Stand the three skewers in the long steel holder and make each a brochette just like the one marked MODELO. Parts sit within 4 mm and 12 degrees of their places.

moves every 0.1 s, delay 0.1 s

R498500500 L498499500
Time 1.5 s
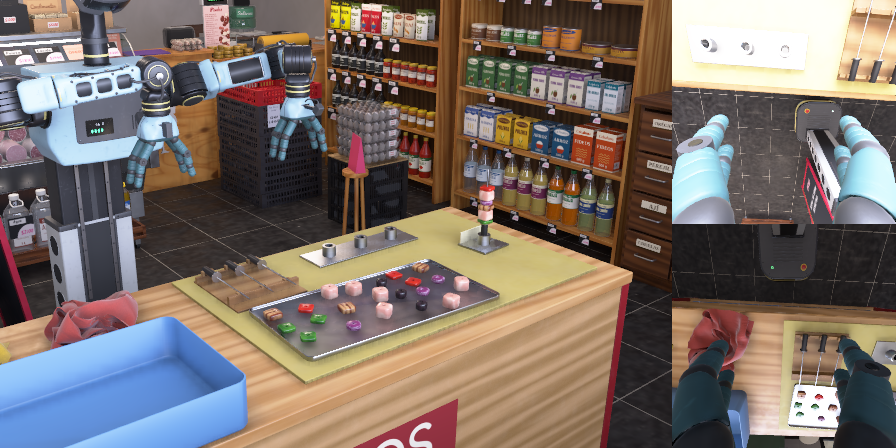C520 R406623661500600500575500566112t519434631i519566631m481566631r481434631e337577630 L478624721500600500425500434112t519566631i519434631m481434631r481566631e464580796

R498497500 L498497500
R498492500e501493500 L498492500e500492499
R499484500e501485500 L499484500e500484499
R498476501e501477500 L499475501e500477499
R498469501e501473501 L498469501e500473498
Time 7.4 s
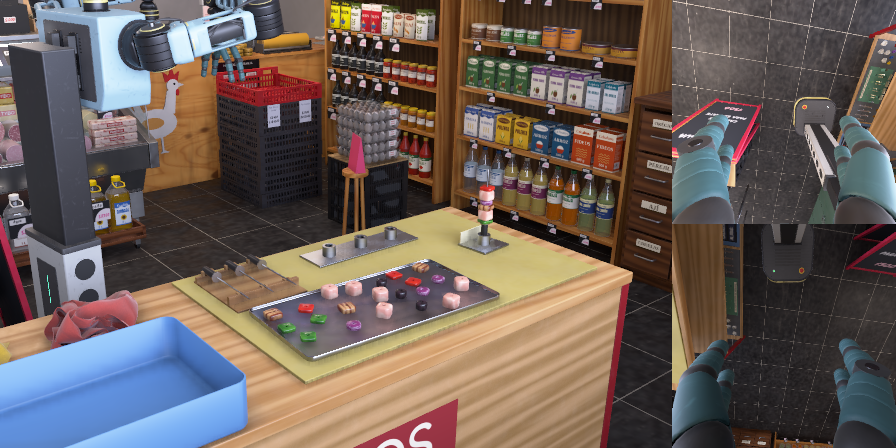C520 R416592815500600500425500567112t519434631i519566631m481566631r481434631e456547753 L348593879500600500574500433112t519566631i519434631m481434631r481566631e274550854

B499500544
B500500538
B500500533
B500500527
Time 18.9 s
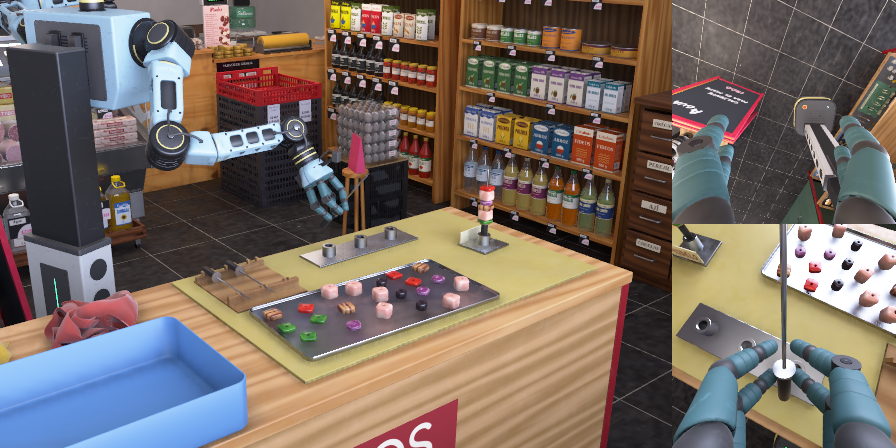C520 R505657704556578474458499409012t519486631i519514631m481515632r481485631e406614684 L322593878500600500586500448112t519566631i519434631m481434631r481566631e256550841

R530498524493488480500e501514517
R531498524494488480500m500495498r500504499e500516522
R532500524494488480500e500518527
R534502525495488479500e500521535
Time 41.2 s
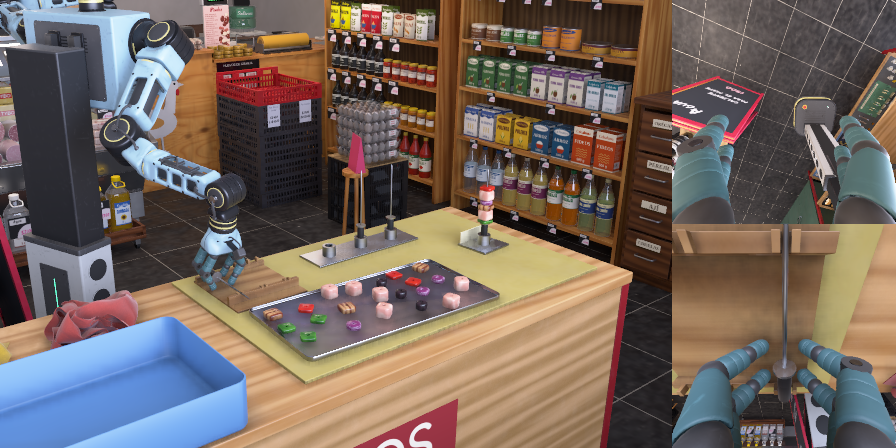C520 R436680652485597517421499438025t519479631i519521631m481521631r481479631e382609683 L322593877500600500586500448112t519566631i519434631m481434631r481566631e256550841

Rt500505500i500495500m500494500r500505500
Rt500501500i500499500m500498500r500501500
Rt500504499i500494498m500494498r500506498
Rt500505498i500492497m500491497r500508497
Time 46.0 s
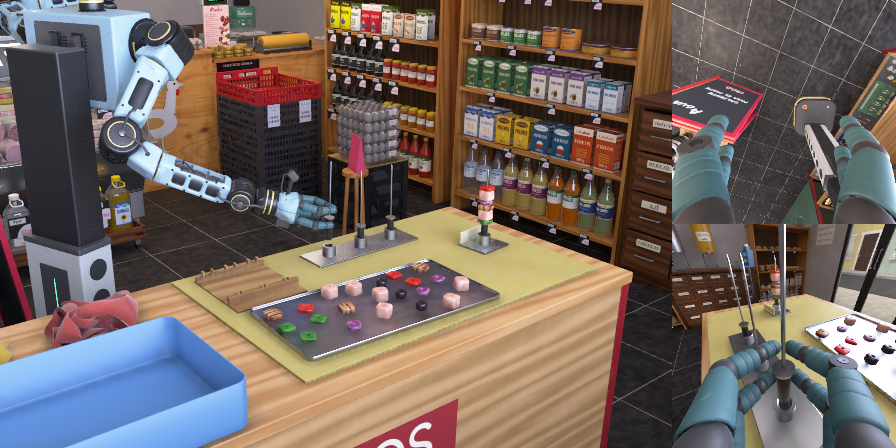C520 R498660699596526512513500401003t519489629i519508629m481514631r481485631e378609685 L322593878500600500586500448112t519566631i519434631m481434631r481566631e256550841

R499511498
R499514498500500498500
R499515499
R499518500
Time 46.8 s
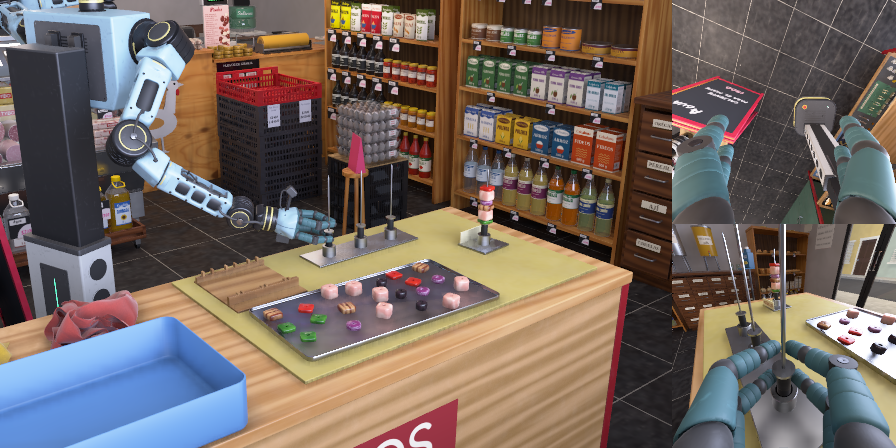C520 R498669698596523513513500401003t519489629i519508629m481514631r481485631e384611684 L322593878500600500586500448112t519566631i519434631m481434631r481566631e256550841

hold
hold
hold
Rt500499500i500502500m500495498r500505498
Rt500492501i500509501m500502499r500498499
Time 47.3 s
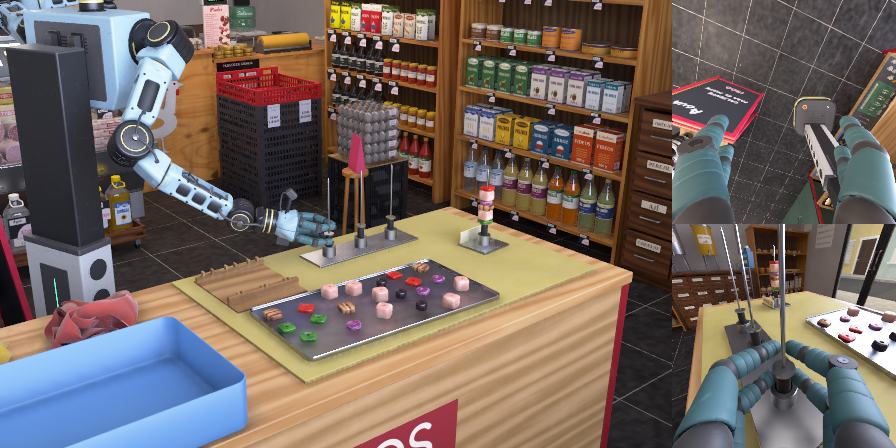C520 R498670698596523513513500401003t519489629i519508629m481514631r481485631e384611684 L322593878500600500586500448112t519566631i519434631m481434631r481566631e256550841

Rt500485502i500517502m500511500r500490500
Rt500485502i500518503m500513501r500488501
Ri500512502m500511501r500489501
Rm500506500
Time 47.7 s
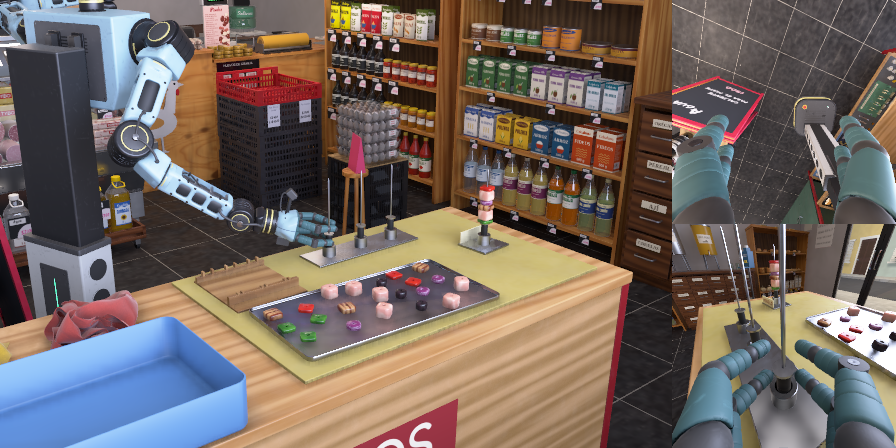C520 R498670698596524512513500401033t519474631i519524631m481524631r481476631e384611684 L322593878500600500586500448112t519566631i519434631m481434631r481566631e256550841

Ri500503500r500497500
Rr500499500
R495499499
R485496497
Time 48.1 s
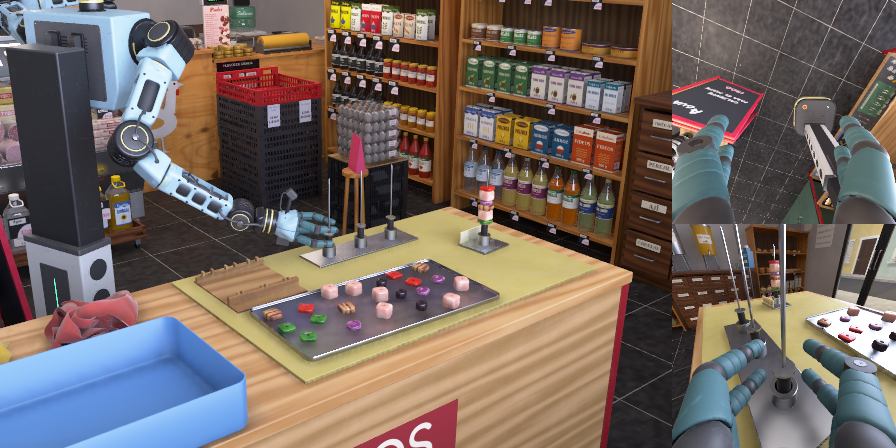C520 R498670698596524512513500401040t519472631i519528631m481528631r481472631e384611684 L322593878500600500586500448112t519566631i519434631m481434631r481566631e256550841

R477493497
R474490496
R483484499
R499475502
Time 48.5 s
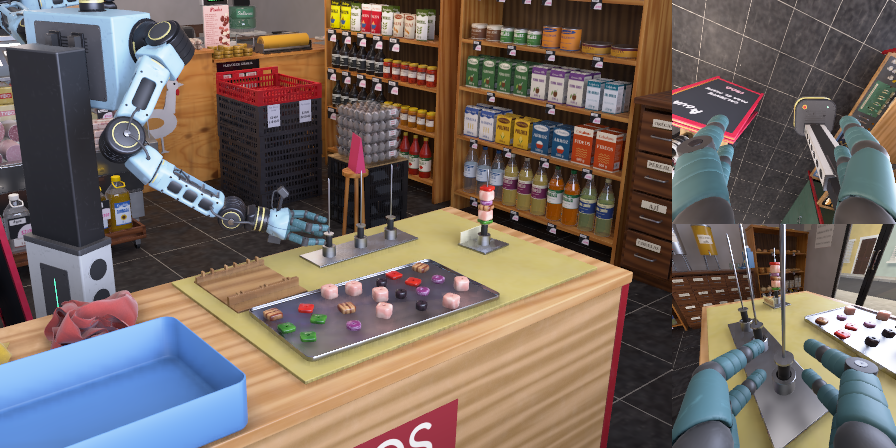C520 R490668697596524512513500401040t519472631i519528631m481528631r481472631e377607683 L322593878500600500586500448112t519566631i519434631m481434631r481566631e256550841

R517464504500500502500
R530454505500500506500
R535447503499500509500
R534442500499499511500e508519518
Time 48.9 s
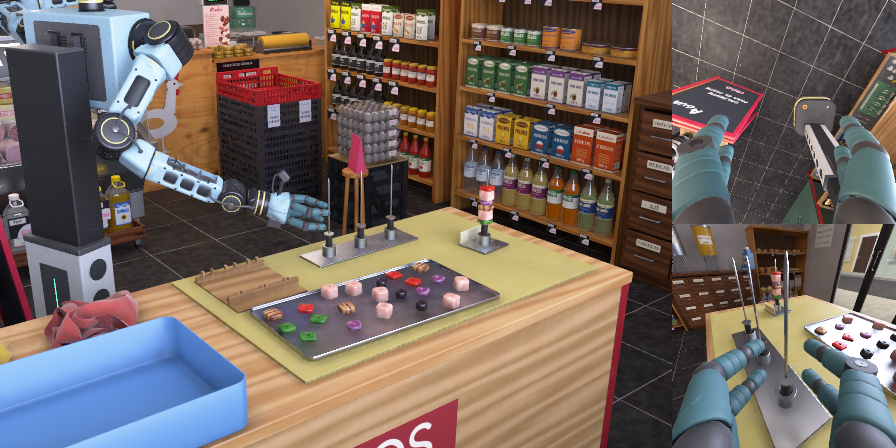C520 R496655699595528512513500401040t519472631i519528631m481528631r481472631e374610688 L322593877500600500586500448112t519566631i519434631m481434631r481566631e256550841

R530439495498500513500e519515508
R526438490498500514500e528506491
R521437483498501515500e534495477
R516437479498501515500e537483466
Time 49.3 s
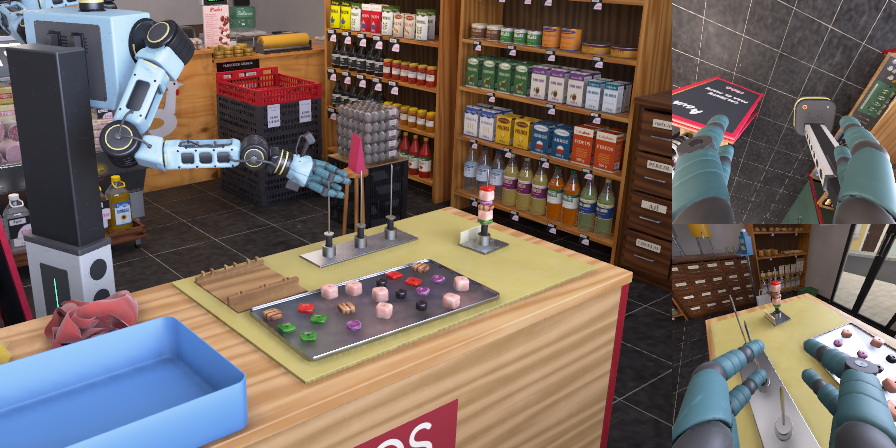C520 R507634698590543512513500401040t519472631i519528631m481528631r481472631e383612686 L322593878500600500586500448112t519566631i519434631m481434631r481566631e256550841

R511438475498501515500e536474463
R504439472498500514500e536479472
R497443469499500512500e533489485
R491450467499500510500e524491489
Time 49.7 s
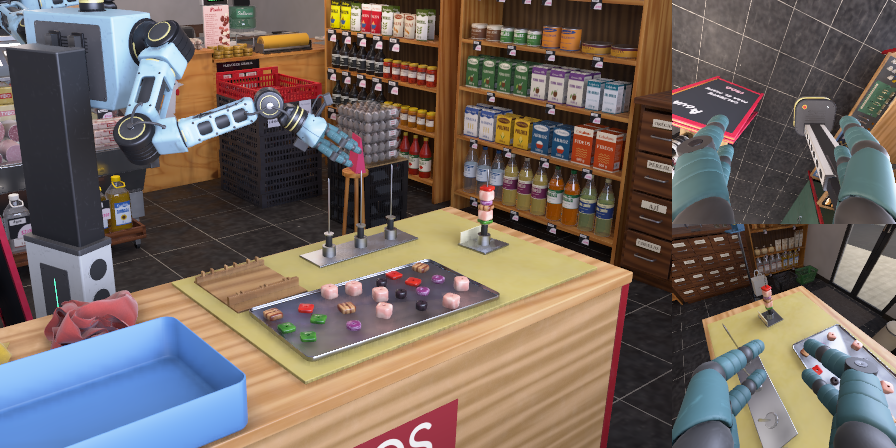C520 R510613689581558510513500401040t519472631i519528631m481528631r481472631e395606676 L322593877500600500586500448112t519566631i519434631m481434631r481566631e256550841

R488463470499500507500
R488477475
R491489482
R494496489
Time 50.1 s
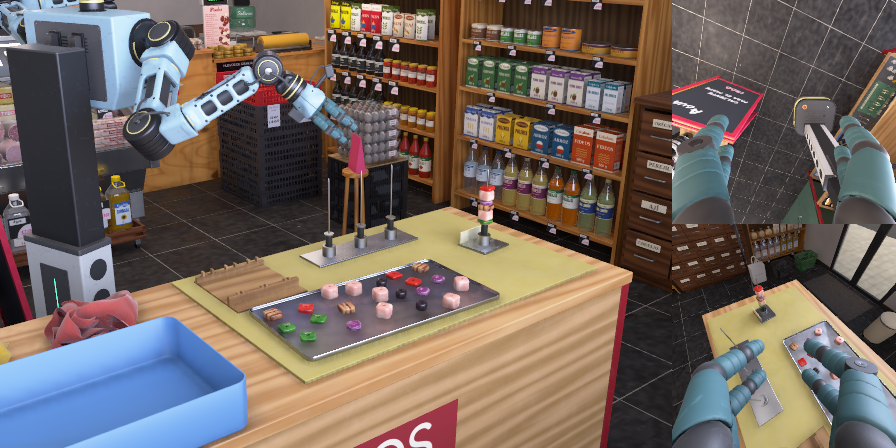C520 R507600679576564510513500401040t519472631i519528631m481528631r481472631e398602673 L322593877500600500586500448112t519566631i519434631m481434631r481566631e256550841

hold
hold
hold
B500499500
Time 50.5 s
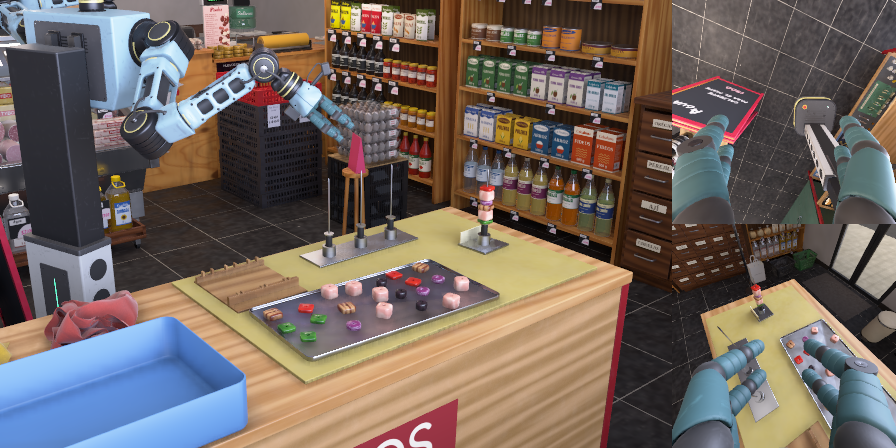C520 R506600677576564510513500401040t519472631i519528631m481528631r481472631e398602673 L322593877500600500586500448112t519566631i519434631m481434631r481566631e256550841

B500492499
B499479498
B499465496
B498455495
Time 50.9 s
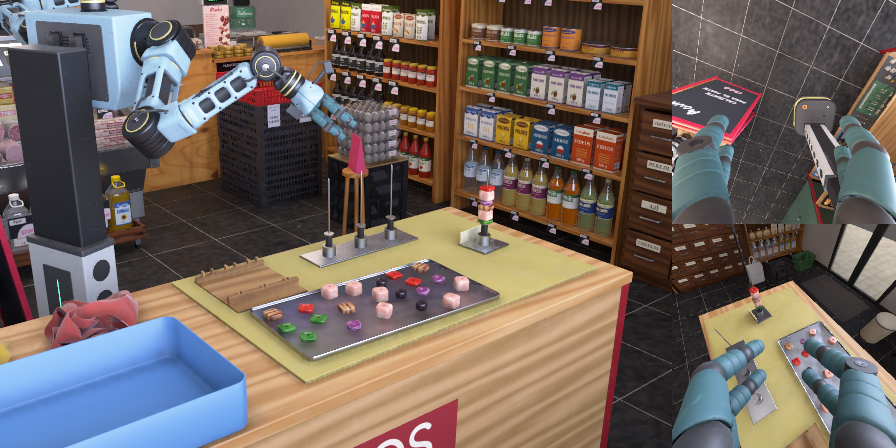C520 R510599673576564509512499401040t519472631i519528631m481528631r481472631e404602669 L328594874501600499585499448112t519566631i519434631m481434631r481566631e264550837

B498451495
R503502497 B498452495
B499459495
B499470497
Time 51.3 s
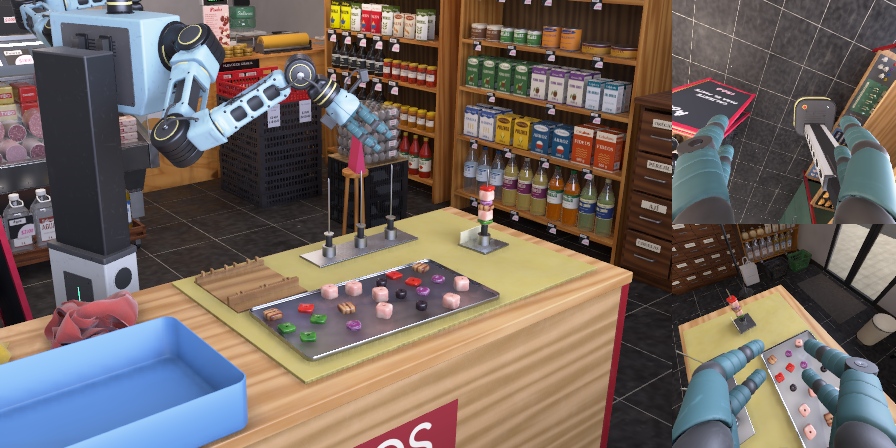C520 R529601657576565508511500401040t519472631i519528631m481528631r481472631e419602657 L351592861499600500584501446112t519566631i519434631m481434631r481566631e282550827

B499485499
hold
hold
hold
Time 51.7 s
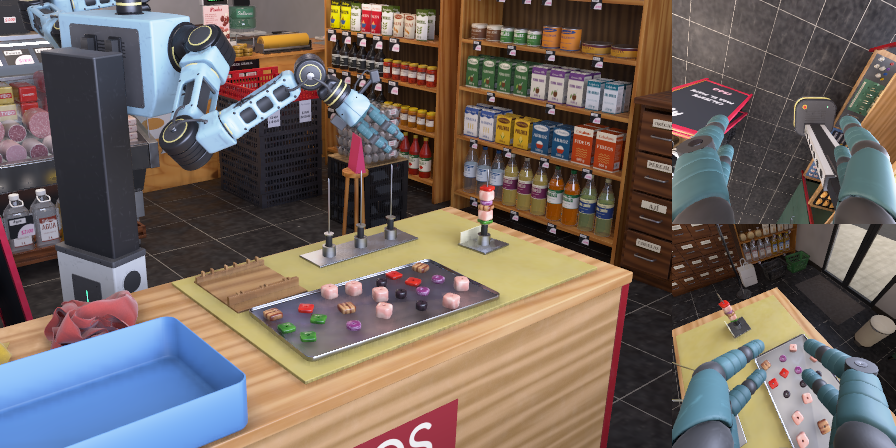C520 R530600656576564508510500401040t519472631i519528631m481528631r481472631e422602654 L351593860500600500584500446112t519566631i519434631m481434631r481566631e285550825

hold
hold
hold
hold
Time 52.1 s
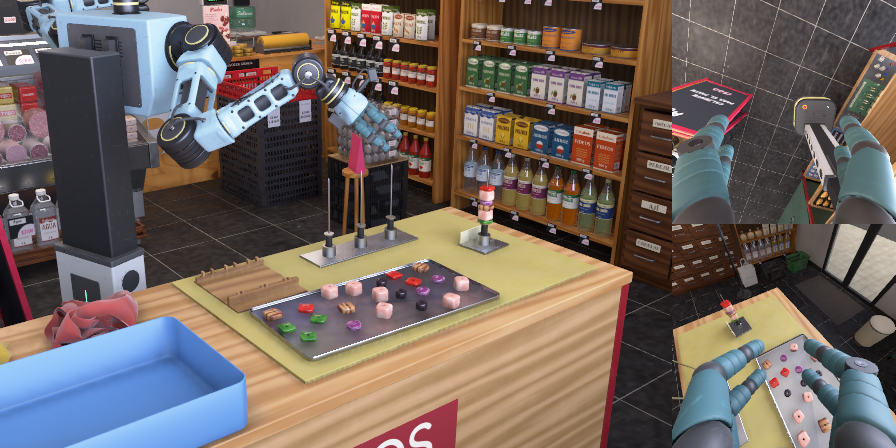C520 R531600656576564508511500401040t519472631i519528631m481528631r481472631e422602654 L352593860500600500584500446112t519566631i519434631m481434631r481566631e285550825

hold
hold
hold
hold
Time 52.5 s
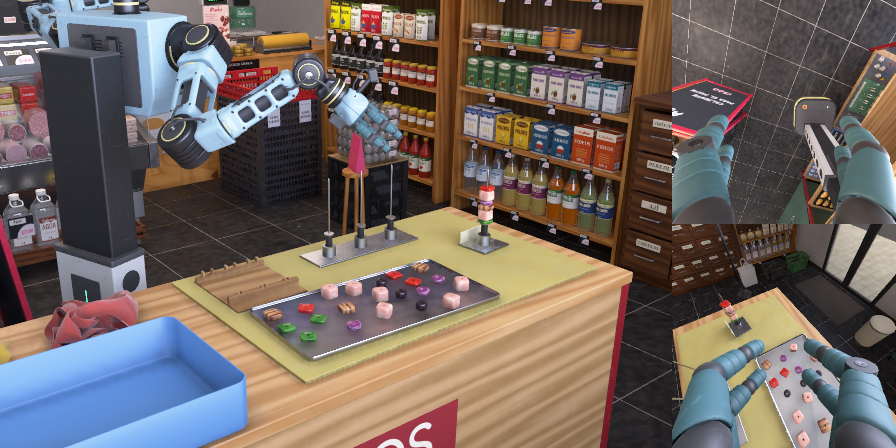C520 R530600656576564508511500401040t519472631i519528631m481528631r481472631e422602654 L352593860500600500584500446112t519566631i519434631m481434631r481566631e285550825

hold
R500501499 L500500499
R500506499e500506500 L500506499e500506500
R499514500e500514500 L499514500e500515500
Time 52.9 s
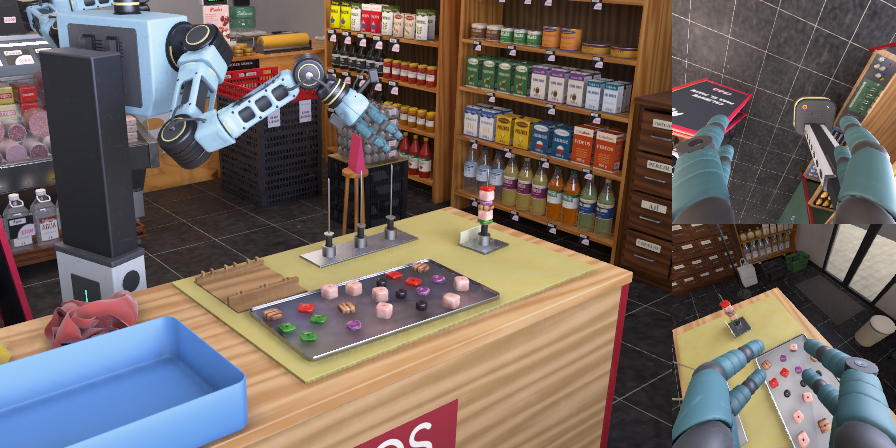C520 R531601656576564508511500401040t519472631i519528631m481528631r481472631e422603655 L352594860500600500584500446112t519566631i519434631m481434631r481566631e285550825

R499523500e500523501 L499524500e500523500
R499530500e498527502 L499530500e499527500
R500530500e499527502 L500530499e499526500
R500526499e499525500 L500526499e500525500
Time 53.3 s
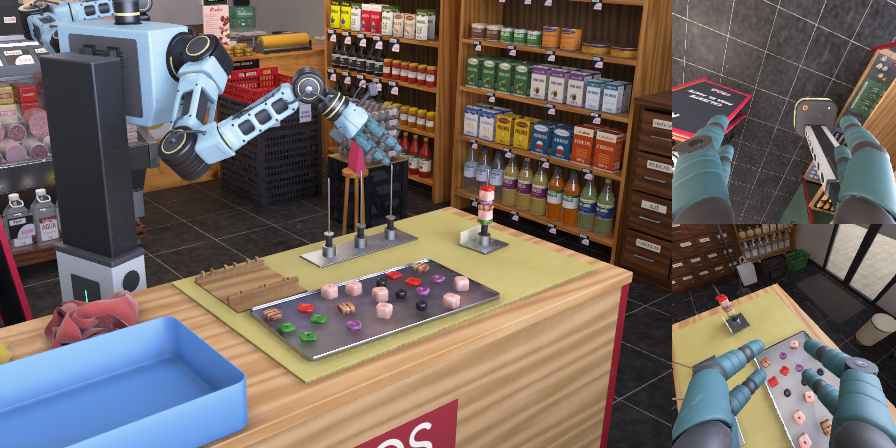C520 R530610656576564508510500401040t519472631i519528631m481528631r481472631e422611655 L352603860500600500584500446112t519566631i519434631m481434631r481566631e285559825

R500524499e500525499 L500524499e500524500
R499524499e501525499 L499524500e500525500
R499521500e502525498 L499521500e501525500
R500514500e502518498 L499513500e501519500
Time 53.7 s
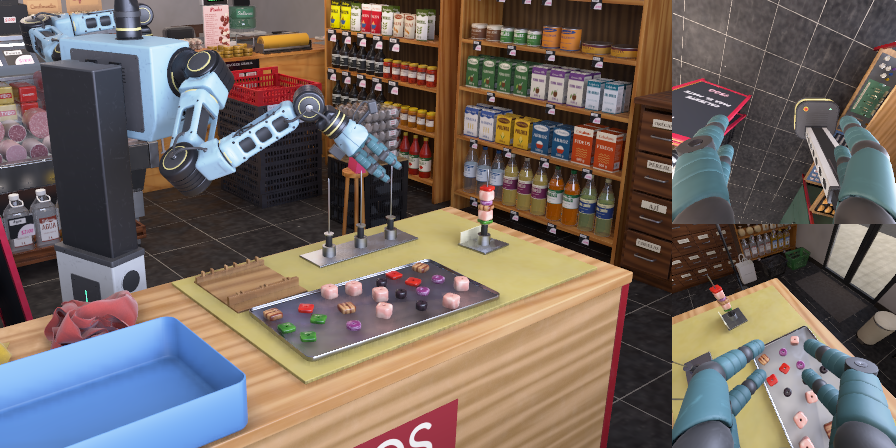C520 R530618656576564508510500401040t519472631i519528631m481528631r481472631e422620655 L352612860500600500584500446112t519566631i519434631m481434631r481566631e285567825

R500506500
L500501499
hold
hold
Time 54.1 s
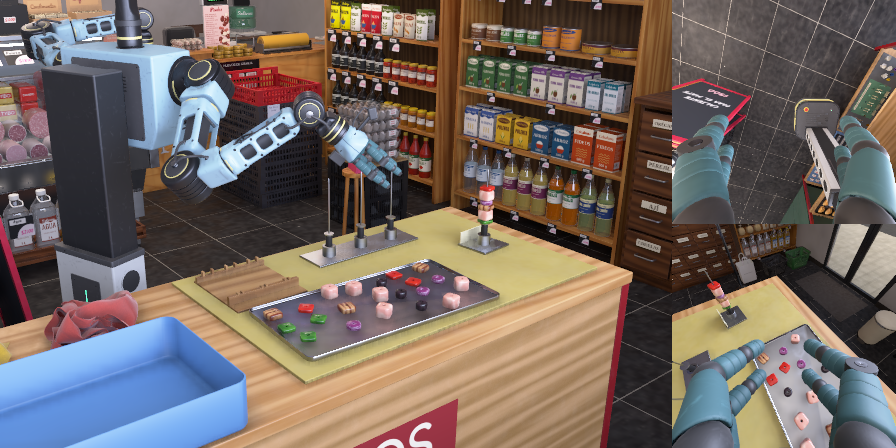C520 R531620656576564508511500401040t519472631i519528631m481528631r481472631e422622654 L352613860500600500584500446112t519566631i519434631m481434631r481566631e285570825

hold
R495507494
R491515487500501500500
R483526477500502500500
R477534469500503500500
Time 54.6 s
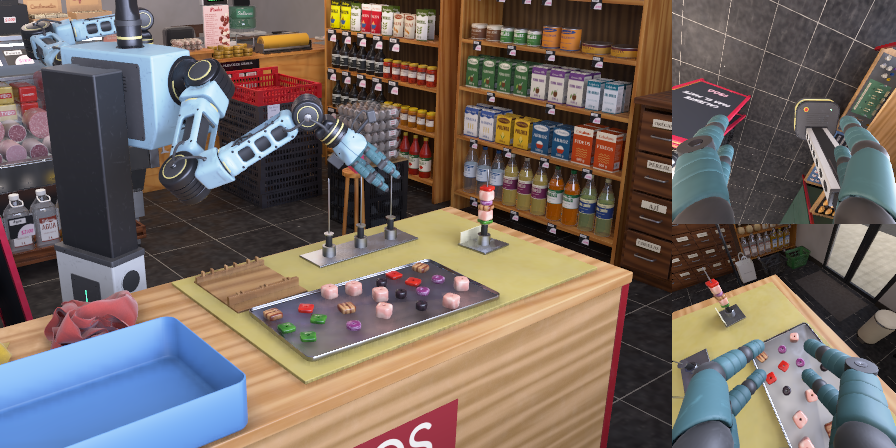C520 R529623653576564508510500400040t519472631i519528631m481528631r481472631e419624656 L352613860500600500584500446112t519566631i519434631m481434631r481566631e285570825

R472540464500503500500
R470542462500504500500
R470543460500504500500
R469542460500504500500
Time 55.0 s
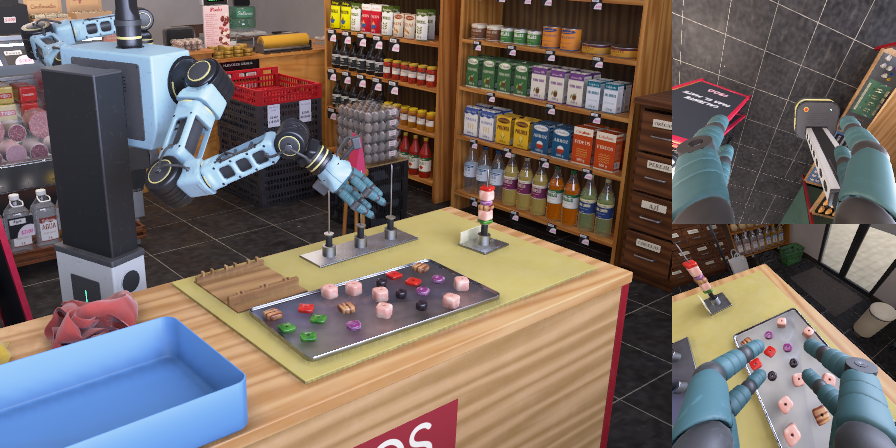C520 R520636641577564505506500400040t519472631i519528631m481528631r481472631e409628662 L352613860500600500584500446112t519566631i519434631m481434631r481566631e285570825

R469542460500504500500
R468541460500505501500
R468541460500505501500
R468540460500505501500
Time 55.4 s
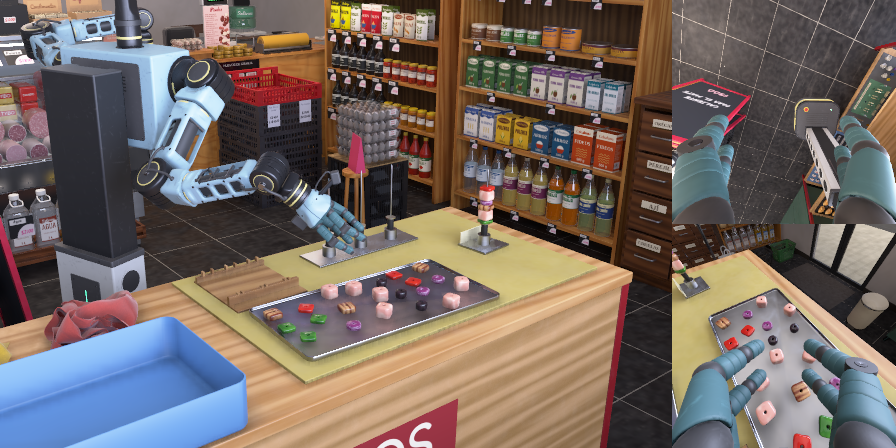C520 R509651627577564501501500400040t519472631i519528631m481528631r481472631e403630667 L352613860500600500584500446112t519566631i519434631m481434631r481566631e285570825

R468540461500504500500
R471538464499503500500
R478532473499503500500
R485523482
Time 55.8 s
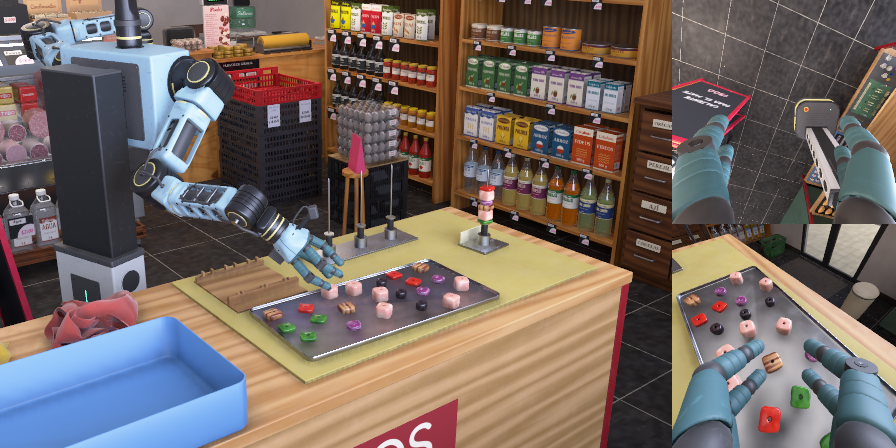C520 R498665613577564498497500400040t519472631i519528631m481528631r481472631e402631669 L352613860500600500584500446112t519566631i519434631m481434631r481566631e285570825

R492514491
R497507496
hold
hold
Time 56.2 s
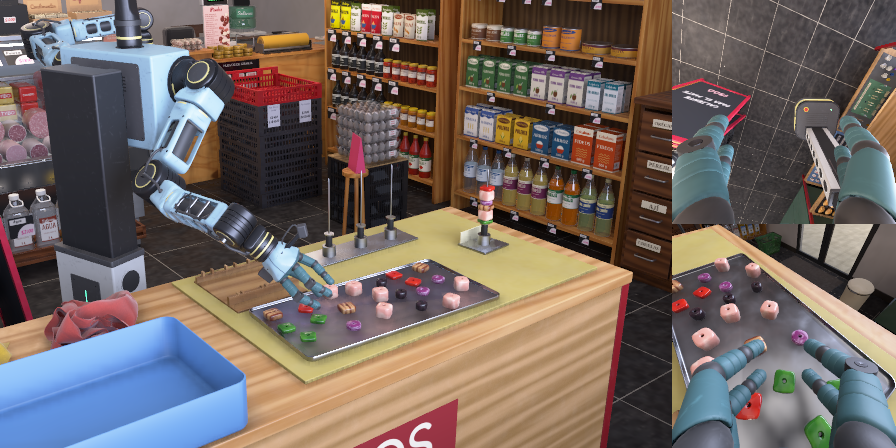C520 R496669610577564497496500400040t519472631i519528631m481528631r481472631e403631669 L352613860500600500584500446112t519566631i519434631m481434631r481566631e285570825

hold
R500503499500503501500
R500507499500507500500
R500517499500509500500
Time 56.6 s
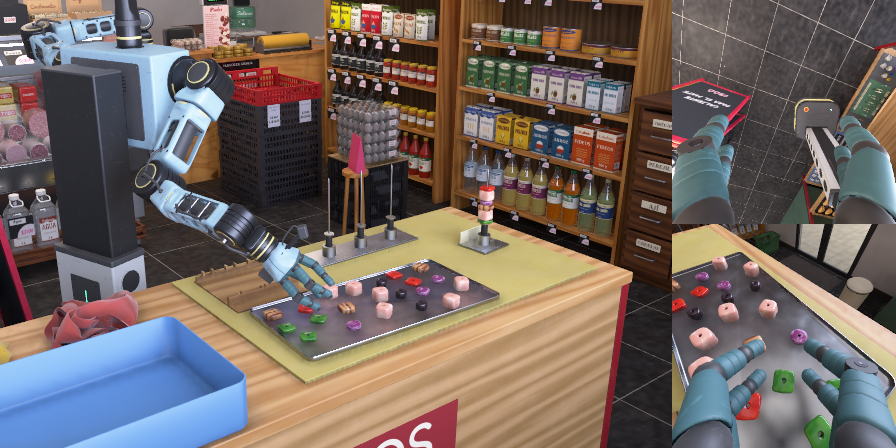C520 R496670610576564494493500400040t519472631i519528631m481528631r481472631e403632669 L352613860500600500584500446112t519566631i519434631m481434631r481566631e285570825

R500525500500510500500
R500527500500507500500
R500523500
R500515499
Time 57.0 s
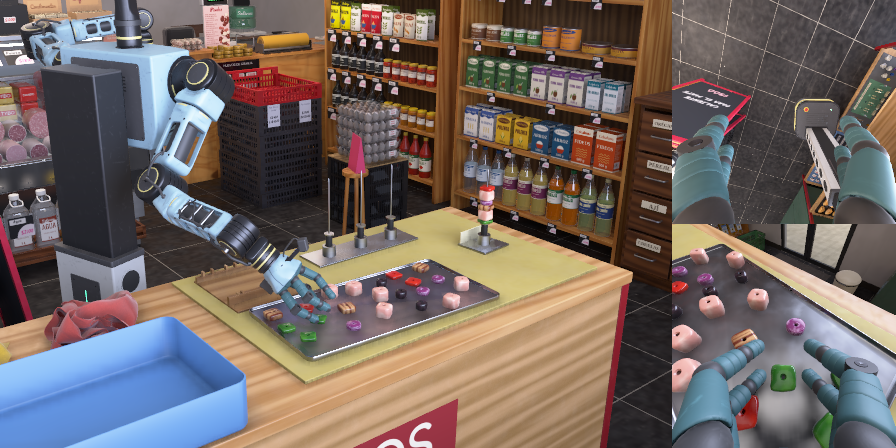C520 R496679610576564488484500401040t519472631i519528631m481528631r481472631e404635673 L352613860500600500584500446112t519566631i519434631m481434631r481566631e285570825

hold
hold
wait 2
Rt500506500i500494500m500496501r500504501
hold
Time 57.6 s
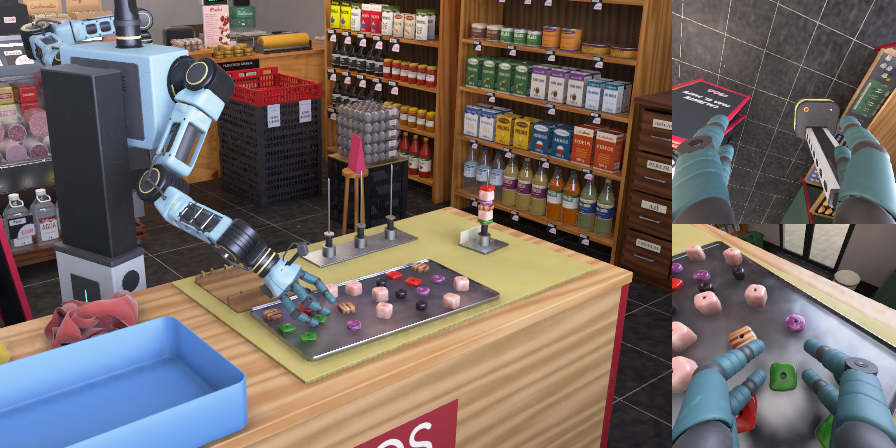C520 R496679610576564487484500401040t519472631i519528631m481528631r481472631e404635673 L351613860500600500584500446112t519566631i519434631m481434631r481566631e285570825

Rt500506500i500494500m500495500r500505500
Rm500494500r500506500
Rt500501500
hold
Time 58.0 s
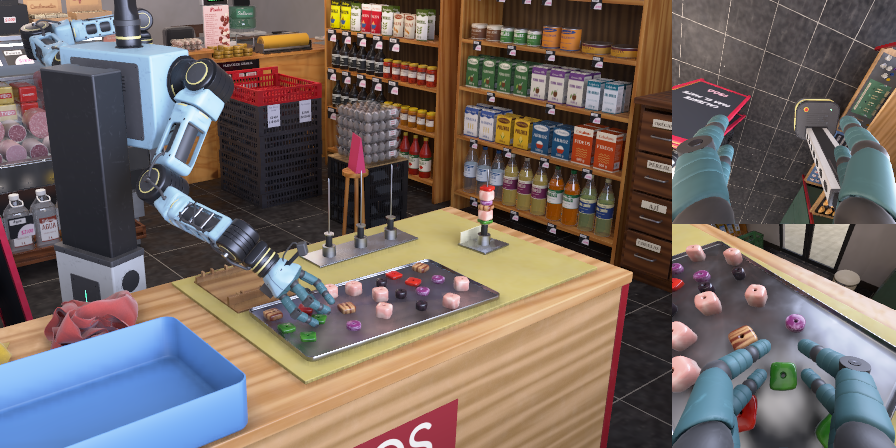C520 R495679610576564487483500401026t519479631i519522631m481526632r481472632e404635673 L351613860500600500584500446112t519566631i519434631m481434631r481566631e285570825

R501501499t500501499i500497499m500496499r500504499
R501491499t500500499i500499500m500494499r500508499
R505480503m500494499r500508499
R512470510t500499500i500501500r500505499
R520469522500501500500m500499500r500501500
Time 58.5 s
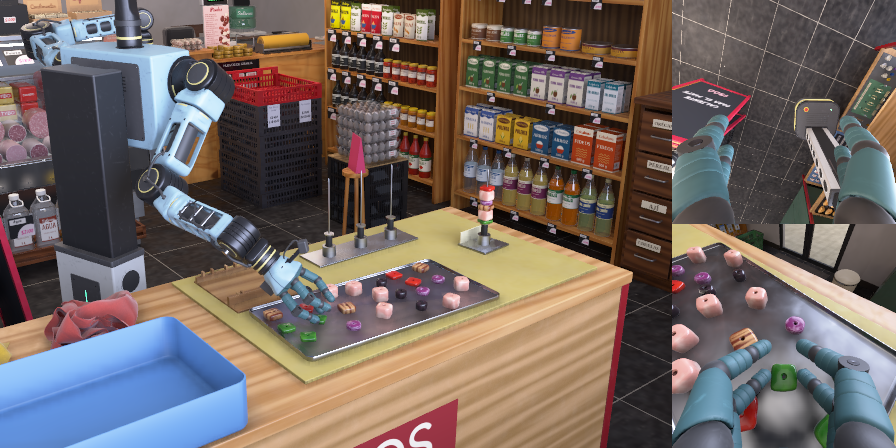C520 R496675610576564487483500401025t519479630i519521631m481521631r481479631e402634672 L352613860500600500584500446112t519566631i519434631m481434631r481566631e285570825

R529470533500503500500r500499500
R535472543500506500500m500501500
R538475548500509500500
R537476551500511500500
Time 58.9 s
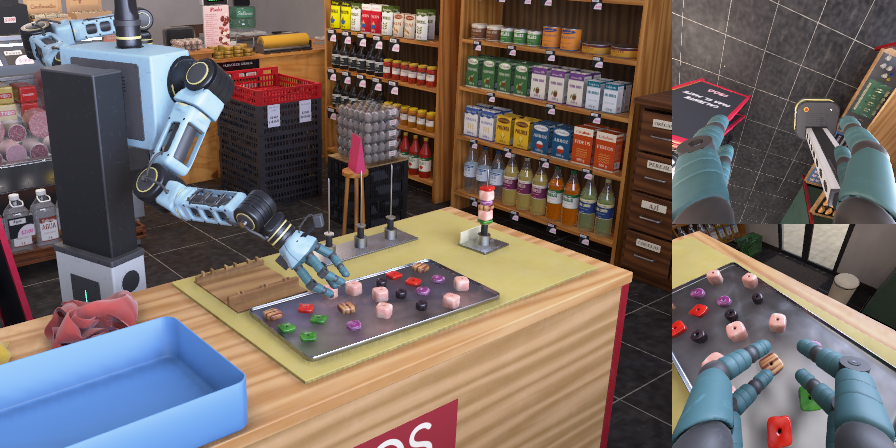C520 R506665622574565484479499402026t519479631i519521631m481521631r481479631e403636675 L352613860500600500584500446112t519566631i519434631m481434631r481566631e285570825

R535476552500512499500
R533476554500513499500
R532476555500514499500
R530477555500515500500
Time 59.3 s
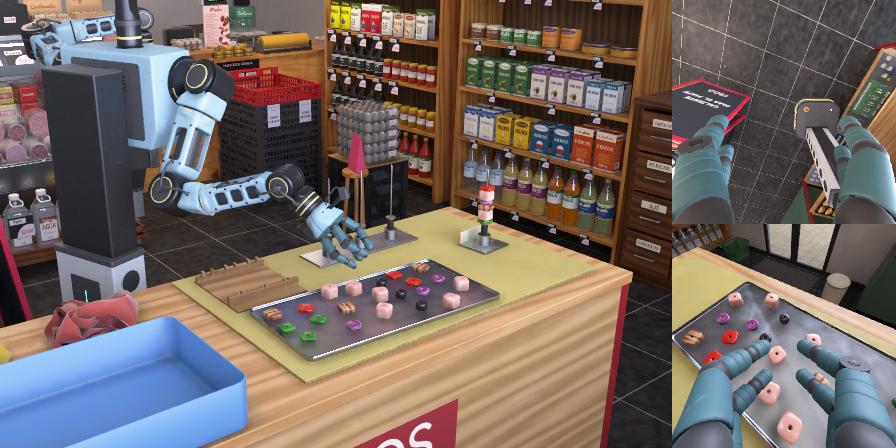C520 R518657641572564473465500406026t519479631i519521631m481521631r481479631e412643684 L352613860500600500584500446112t519566631i519434631m481434631r481566631e285570825

R528477556500515500500
R526477556500516500500
R524476557500516500500e544509534
R522476558500516500500e545505533
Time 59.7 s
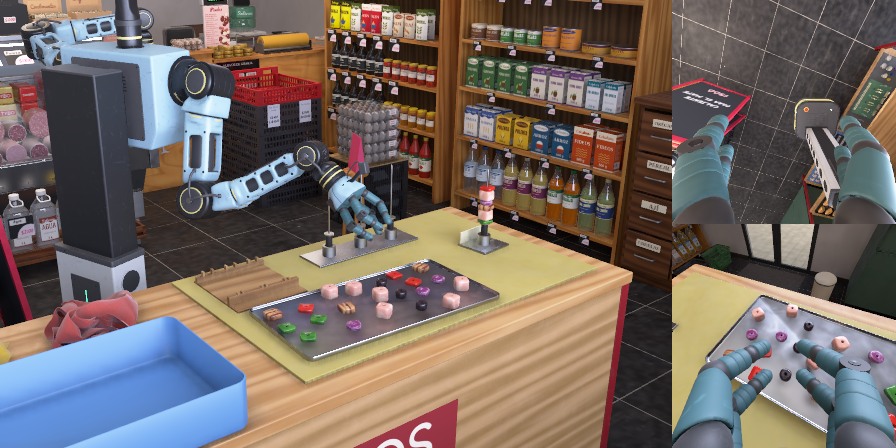C520 R528649661565564460448500414026t519479631i519521631m481521631r481479631e427649697 L352613860500600500584500446112t519566631i519434631m481434631r481566631e285570825

R521476559500516500500e545500533
R519477559500516500500e545497535
R517477559499516500500e544493536
R514477560499515500500e542489536
